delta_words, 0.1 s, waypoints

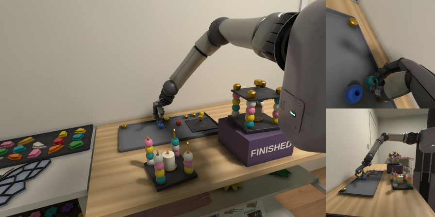R -51 387 860, 0 100 0, -57 0 82, 15, tips 13 25 104, 20 53 105, 6 53 105, -8 35 49. Base. Camera 1239, -3 36 93, 100 9 0

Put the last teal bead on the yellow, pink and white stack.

R down 3 ccw 1 open 8t500495500i501505500m500505500r500500500 B500500501
